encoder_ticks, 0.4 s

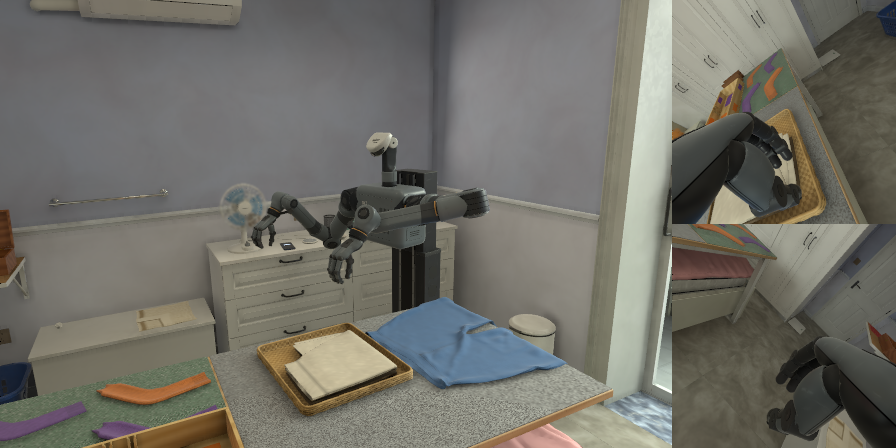R joints -6 37 26 135 46 -97 9, 438 -418 993, 0 0 -100, 100 0 0, 31, tips 16 23 124, 26 71 125, 6 71 125, -15 71 121. L joints 59 102 -63 143 60 -59 71, 497 235 1022, -1 -1 -100, -100 0 1, 31, tips 17 -23 123, 26 -70 125, 6 -71 125, -15 -71 121. Torso joints 640. Base. Camera 1380 1406 1541, -58 -78 -22, -80 60 -3
1985,2467,2344,3588,2566,940,2153,31,16,23,124,26,71,125,6,71,125,-15,71,121,2724,3203,1337,3676,2730,1381,2855,31,17,-23,123,26,-70,125,6,-71,125,-15,-71,121,640,0,0,2048

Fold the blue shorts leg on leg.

1986,2468,2343,3586,2566,941,2153,31,17,23,124,26,72,124,6,71,124,-15,70,121,2724,3202,1336,3673,2730,1381,2854,31,17,-22,124,26,-70,125,6,-70,124,-14,-71,121,640,1,0,2067
